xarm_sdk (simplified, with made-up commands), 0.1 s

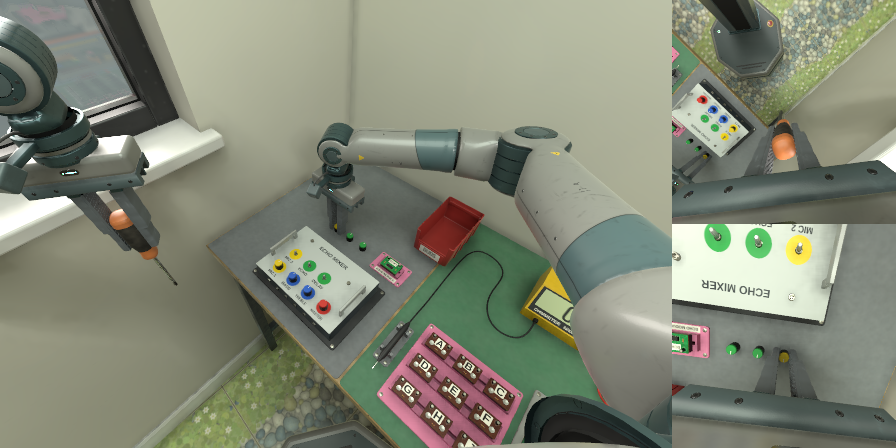R 644 -128 15, 0 0 -100, 82 57 0, 18. L 483 229 257, 0 0 -100, -1 100 0, 29. Base. Head -12 49. Camera 133 -15 629, 64 -14 -75, -21 -98 0
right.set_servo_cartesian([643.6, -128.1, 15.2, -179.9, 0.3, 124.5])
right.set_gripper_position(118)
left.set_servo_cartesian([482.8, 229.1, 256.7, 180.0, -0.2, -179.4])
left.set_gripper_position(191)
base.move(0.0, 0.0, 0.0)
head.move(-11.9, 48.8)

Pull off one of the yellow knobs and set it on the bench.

right.set_servo_cartesian([643.6, -128.2, 15.4, -179.9, 0.3, 124.5])
right.set_gripper_position(224)
left.set_servo_cartesian([482.8, 229.1, 257.0, 180.0, -0.2, -179.4])
left.set_gripper_position(0)
base.move(0.0, 0.1, 0.0)
head.move(-11.8, 48.7)
